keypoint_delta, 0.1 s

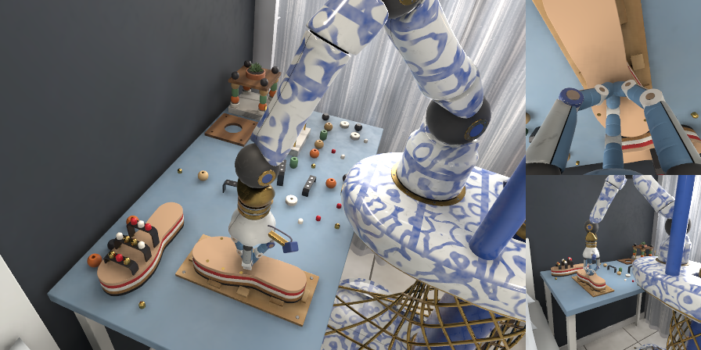R 11 642 481, -1 100 0, -94 -1 -35, 0, tips 0 -6 145, 5 2 146, -4 2 146. Base. Camera 1490, 4 65 76, 100 -6 0

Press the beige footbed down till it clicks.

R501496501557500521445499479t500532473i462478455m539478454 B500500500
